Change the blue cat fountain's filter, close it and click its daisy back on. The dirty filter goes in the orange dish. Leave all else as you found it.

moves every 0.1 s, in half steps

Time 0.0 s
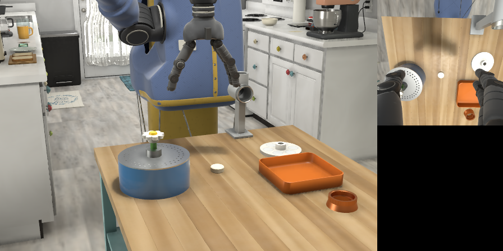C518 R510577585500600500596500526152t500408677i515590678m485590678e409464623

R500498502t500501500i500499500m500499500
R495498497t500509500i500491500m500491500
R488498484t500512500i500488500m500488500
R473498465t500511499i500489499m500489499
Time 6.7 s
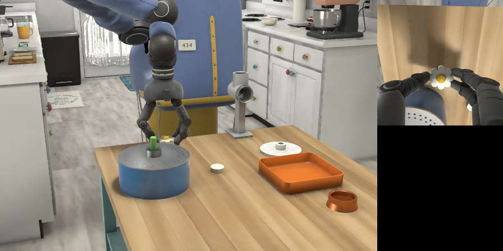C518 R481619586499600500596501526044t500467676i515533677m485533678e385493614

R501556504e487564476
R501534504e492536487
R501514504
hold
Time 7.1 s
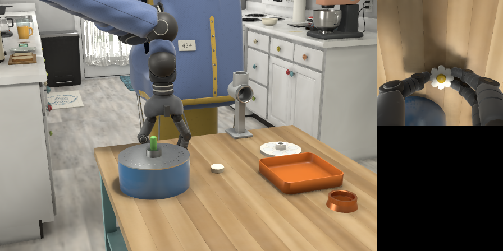C518 R481630586500600500596500526044t500467676i515533677m485533678e384501611

hold
Rt500515496i500488497m500487497
R502500502t500499500i500499500m500499500
Rt500499500i500501500m500501500
Rt500498500i500503500m500503500
R500496502t500498500i500504500m500504500
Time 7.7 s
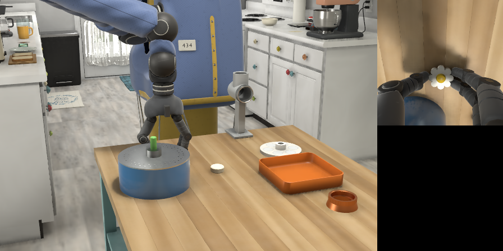C518 R482630586500600500596500526049t500464676i515535678m485535678e384502611

R500490502t500495500i500506500m500506500
R500476502t500494500
R502456502t500496500i500502500
R502428500
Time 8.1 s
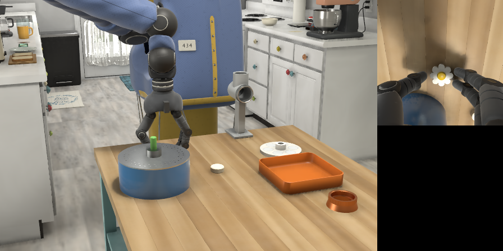C518 R481626586500600500596500526059t500459676i515540678m485540678e383500612

R501406496e488456528
R500396482e492450529
R499396466e497456525
R498412440e506466515
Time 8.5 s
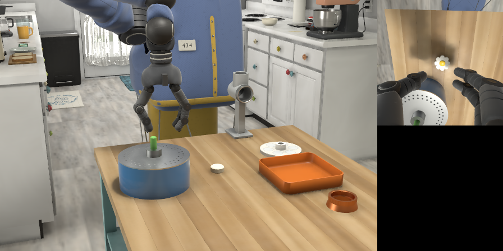C518 R481605582500600499596500527060t500458676i515540678m485541678e382490618

R495434420e517476504
R493458402e525488492
R494480396e534498483
R491494394e537506477
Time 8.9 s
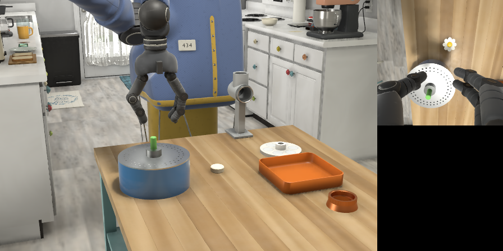C518 R479595562501600501596499527060t500458676i515540678m485541678e387486617

R493498402e537508477
R494496424e530506482
R495498452e522506487
R499498478
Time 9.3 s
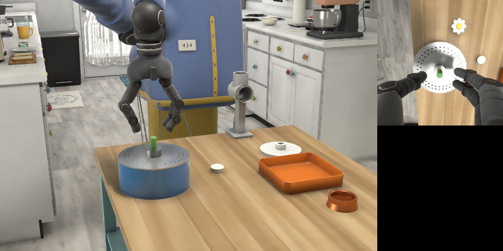C518 R477595544500600501596499526060t500458676i515540678m485541678e394486614

R501498496
hold
hold
R502514502t500504500i500496500m500496500
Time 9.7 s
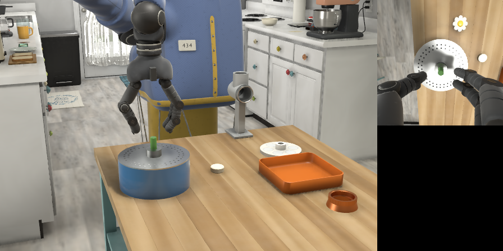C518 R477595543500600500596500526060t500458676i515540678m485541678e394486613

R502532502
R500550502t500504500i500496500m500496500
R500558502t500504500i500496500m500496500
R501550504t500504500i500496500m500496500
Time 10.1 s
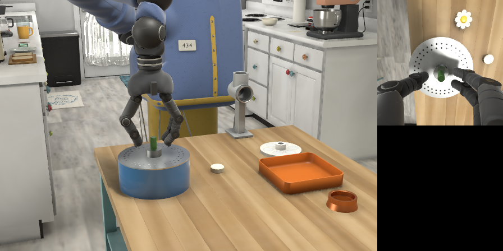C518 R477606543500600500596500526050t500463676i515536678m485536678e394492610

R503530504t500504500i500496500m500496500e501516492
R503512504t500504500i500496500m500496500
R503500504t500504500i500496500m500496500
Rt500504500i500496500m500496500
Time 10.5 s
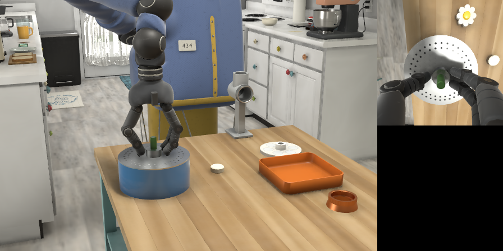C518 R477610543500600500596500526040t500468676i515531678m485531678e394493610

Rt500504500i500496500m500496500
Rt500504500i500496500m500496500
Rt500504501i500496501m500496501
Rt500499500i500496500m500496500
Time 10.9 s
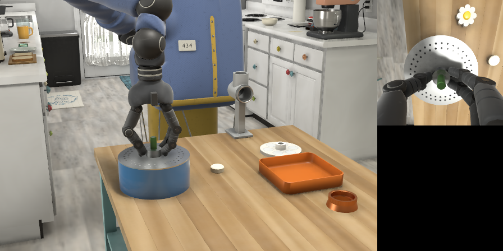C518 R477610543500600500596500526032t500472677i515527678m485527678e394494610

Ri500501500m500499500
R500494502t500512496i500492497m500492497
R500480502t500524492i500484495m500485495
R502460502t500531487i500477492m500478492
R503438504m500477492
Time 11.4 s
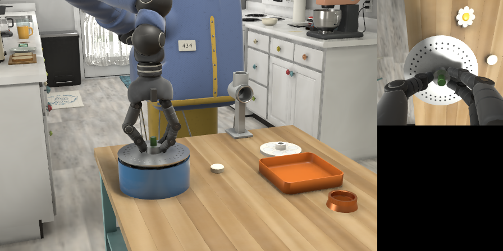C518 R476607543500600500596500526027t500475676i515525678m485525678e393492611

R503424504i500476491m500476491
R503430504e506470513
R503450504e509476509
R502470502
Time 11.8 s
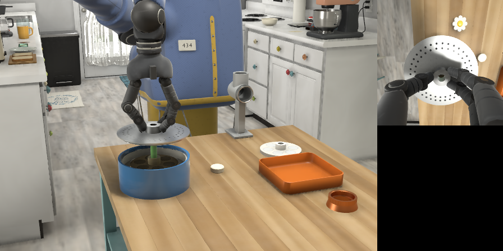C518 R477593543500600500596500526027t500476676i515525677m485525678e394485614

hold
hold
hold
R515496494
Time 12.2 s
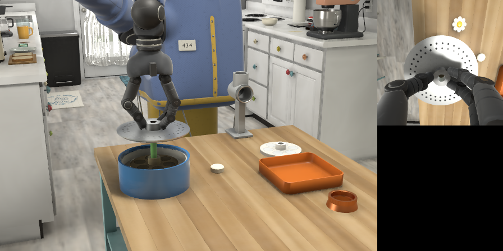C518 R477592543500600500596500526027t500476676i515525677m485525678e394485614

R532496483
R556496468
R575496455500500500500
R586496450500500498500e596506467
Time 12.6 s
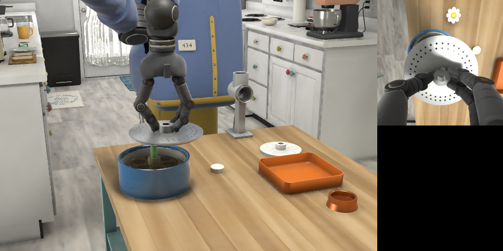C518 R487592536500600501596500526027t500476676i515525677m485525678e407485609

R590496447
R589496445
R588502448
R588514448500500498500
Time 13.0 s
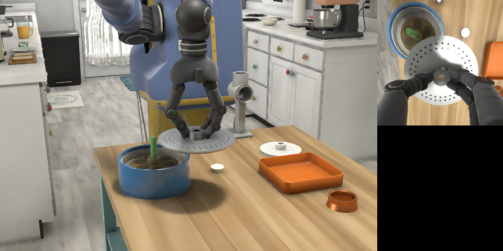C518 R506593523501600501596499526027t500476676i515525677m485525678e429488602

R584530450e605540473
R567550458e588546476
R550566471e561554477
R528584484e531562476
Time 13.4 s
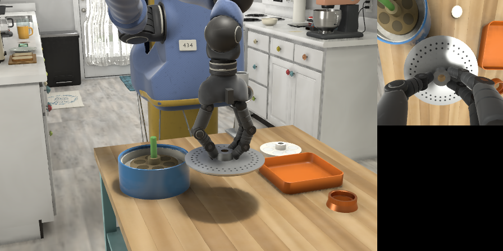C518 R521604513502600502596498527027t500476676i515525677m485525678e448496596

R510596497e509566475
R500590500e497560478
R499580504e495556480
R501554504e498540486
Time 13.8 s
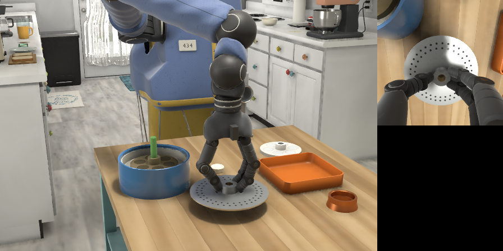C518 R522623512502600502596498526027t500476676i515525677m485525678e449508592

R501532504e501528492
R501512504e503516495
hold
hold
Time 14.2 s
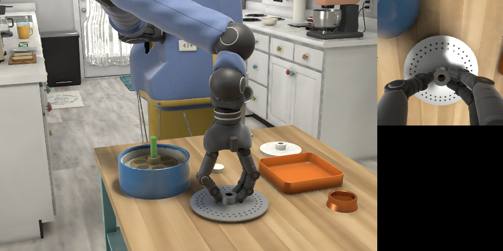C518 R522628513502600501596498527027t500476676i515525677m485525678e448510591

hold
Rt500521492i500482494m500482494
R502494502t500507497i500494498m500494498
Rt500499500i500501500m500501500
R500494502t500498500i500502500m500502500
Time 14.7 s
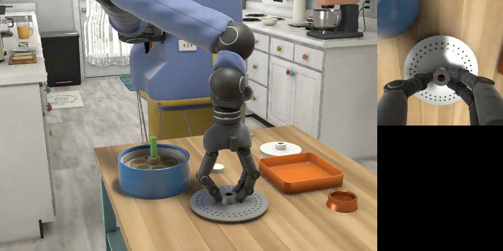C518 R522628512502600501596498527030t500474676i515526678m485526678e448510591

R500492502t500498500i500503500m500503500
R500488502t500497500i500504500m500504500
R501476504t500489500i500511500m500510500
R501458504i500509500
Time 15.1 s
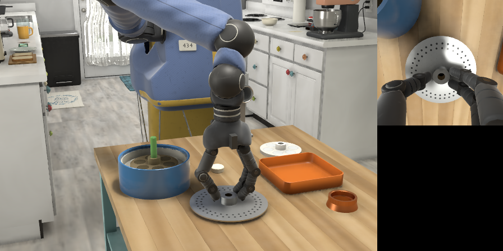C518 R522626512502600501596498526041t500468676i515532678m485531678e448509591

R497432506
R493408509
R478402517e485448520
R461406528e465446523
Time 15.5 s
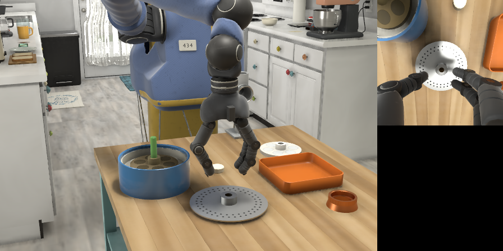C518 R520609514502600501596498527054t500461676i515538678m485537678e445499595

R441422540e439452523
R428440548500500502500
R417462554
R413480558
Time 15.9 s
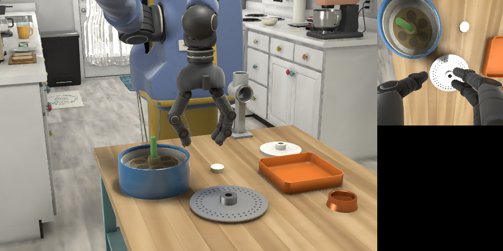C518 R505596524502600500596499527054t500461676i515538678m485538678e426489602

R409494561e402492524
R409498561502500502500e405494527
R413498558e409500527
R419498556500500502500e415504526
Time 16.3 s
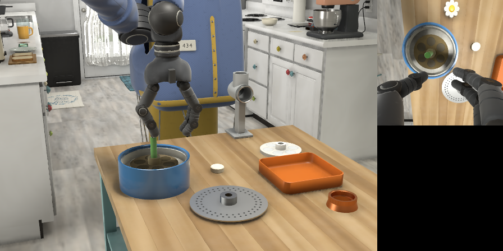C518 R486595537501600500596499527054t500461676i515538678m485538678e404487609

R439500543e438504521
R460500530
R482498517502500502500
hold
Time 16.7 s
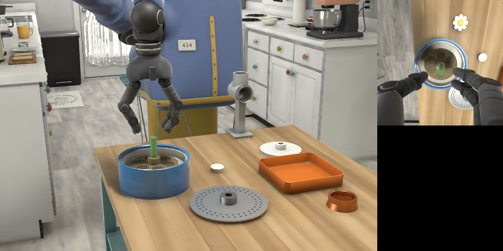C518 R476595543501600499596500527054t500461676i515538678m485538678e393486614

hold
hold
hold
hold
R500510502t500504500i500495500m500495500
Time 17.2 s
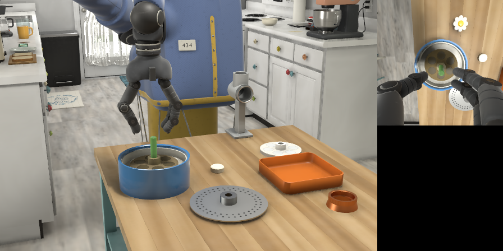C518 R476595543500600500596500526054t500461676i515538678m485538678e393486614

R502526502
R500548502t500504500m500495500
R500560502t500504500i500496500m500495500
R501566504t500504500i500496500m500495500e501536482
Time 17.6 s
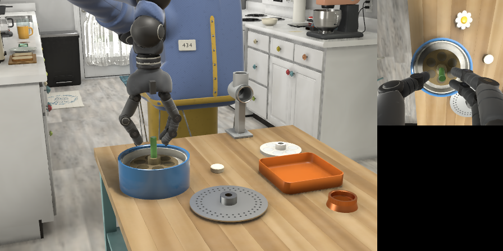C518 R476605543500600500596500527044t500466676i515533678m485532678e393492611

R502558502t500504500i500496500m500495500
R503542504t500504500i500496500m500495500
R501526504t500504500i500496500m500495500
R501510504t500504500i500496500m500495500
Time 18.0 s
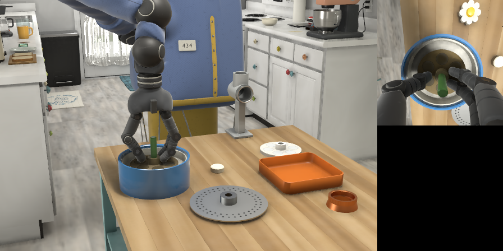C518 R476615543500600500596500526033t500471676i515528678m485525678e393497608

Rt500504500i500496500m500495500
Rt500504500i500496500m500496500
Rt500504500i500496500m500501500
Rt500504501i500496501m500501500
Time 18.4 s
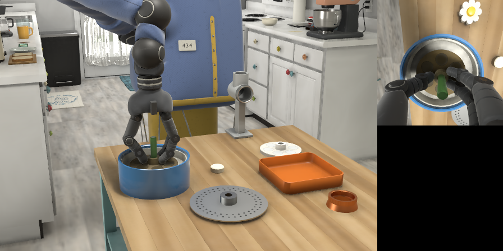C518 R476616543500600500596500527024t500476676i515523678m485523678e393497608

Rt500499500i500496500
R502496502t500505498i500496498m500494498
R502482502t500516493i500487495m500486495
R500462502t500525489i500481493m500480493
